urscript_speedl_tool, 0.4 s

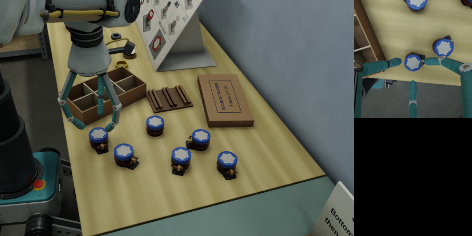R -147 551 612, 0 100 0, -9 0 -100, 53, tips 0 -33 199, 29 16 199, -28 16 200. Base. Camera 624, 4 66 75, 100 -6 0

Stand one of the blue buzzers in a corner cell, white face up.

speedl(in_tool([0.000, 0.000, 0.070, 0.00, 0.00, 0.00]), a=5)
rq_move(177)
set_thumb([0.000, 0.000, 0.000])
set_index([0.000, 0.000, 0.000])
set_middle([0.000, 0.000, 0.000])
set_base([0.000, 0.000, 0.000])
